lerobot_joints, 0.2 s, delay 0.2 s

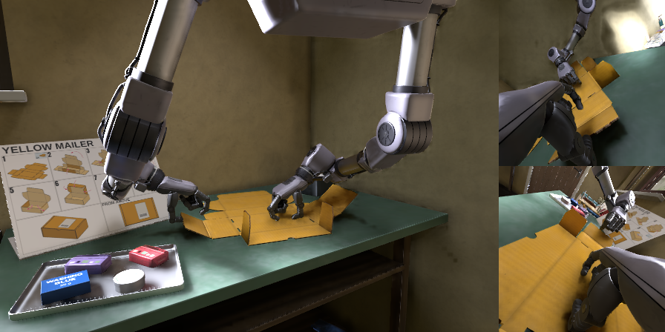R joints 0 0 70 -135 75 77, 350 -47 773, 0 11 -99, 1 99 11, 28, tips 16 16 108, 23 75 110, 5 44 74, -11 40 66, -27 38 59. L joints 2 22 63 -105 85 65, 355 229 813, -1 -27 -96, 2 96 -27, 30, tips 16 -14 109, 23 -75 109, 5 -44 74, -11 -40 66, -27 -38 59. Torso joints 571. Base. Camera -532 334 1109, 94 -29 -17, -30 -95 -3
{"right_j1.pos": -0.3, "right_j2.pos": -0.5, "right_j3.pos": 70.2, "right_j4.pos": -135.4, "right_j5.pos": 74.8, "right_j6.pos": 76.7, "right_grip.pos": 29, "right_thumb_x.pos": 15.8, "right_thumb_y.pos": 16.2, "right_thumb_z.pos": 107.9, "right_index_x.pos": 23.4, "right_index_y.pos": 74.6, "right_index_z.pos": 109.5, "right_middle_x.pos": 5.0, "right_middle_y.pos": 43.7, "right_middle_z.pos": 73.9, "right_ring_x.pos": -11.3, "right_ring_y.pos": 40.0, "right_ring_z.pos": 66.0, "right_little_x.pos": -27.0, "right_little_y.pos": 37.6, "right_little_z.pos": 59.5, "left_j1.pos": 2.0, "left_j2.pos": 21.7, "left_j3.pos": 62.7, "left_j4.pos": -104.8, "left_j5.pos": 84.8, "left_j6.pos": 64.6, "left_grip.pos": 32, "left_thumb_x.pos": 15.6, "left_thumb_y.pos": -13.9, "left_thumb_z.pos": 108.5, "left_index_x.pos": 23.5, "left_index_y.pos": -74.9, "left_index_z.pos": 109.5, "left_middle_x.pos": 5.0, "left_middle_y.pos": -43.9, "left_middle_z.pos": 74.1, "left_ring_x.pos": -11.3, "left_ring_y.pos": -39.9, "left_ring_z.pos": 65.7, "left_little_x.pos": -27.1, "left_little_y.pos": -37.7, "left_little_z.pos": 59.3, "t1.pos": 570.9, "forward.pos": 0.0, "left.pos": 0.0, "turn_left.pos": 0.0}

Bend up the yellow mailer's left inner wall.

{"right_j1.pos": 0.0, "right_j2.pos": -0.6, "right_j3.pos": 68.4, "right_j4.pos": -134.3, "right_j5.pos": 74.0, "right_j6.pos": 75.2, "right_grip.pos": 26, "right_thumb_x.pos": 12.8, "right_thumb_y.pos": 19.2, "right_thumb_z.pos": 110.9, "right_index_x.pos": 23.3, "right_index_y.pos": 74.6, "right_index_z.pos": 109.5, "right_middle_x.pos": 5.0, "right_middle_y.pos": 43.7, "right_middle_z.pos": 73.4, "right_ring_x.pos": -11.5, "right_ring_y.pos": 39.9, "right_ring_z.pos": 66.1, "right_little_x.pos": -27.2, "right_little_y.pos": 37.3, "right_little_z.pos": 58.8, "left_j1.pos": -1.3, "left_j2.pos": 18.2, "left_j3.pos": 79.6, "left_j4.pos": -113.4, "left_j5.pos": 85.7, "left_j6.pos": 78.9, "left_grip.pos": 20, "left_thumb_x.pos": 15.6, "left_thumb_y.pos": -26.1, "left_thumb_z.pos": 106.2, "left_index_x.pos": 23.9, "left_index_y.pos": -74.1, "left_index_z.pos": 109.4, "left_middle_x.pos": 5.0, "left_middle_y.pos": -43.9, "left_middle_z.pos": 73.5, "left_ring_x.pos": -11.4, "left_ring_y.pos": -39.9, "left_ring_z.pos": 65.4, "left_little_x.pos": -27.1, "left_little_y.pos": -37.5, "left_little_z.pos": 59.0, "t1.pos": 569.8, "forward.pos": -0.1, "left.pos": -0.2, "turn_left.pos": 0.0}
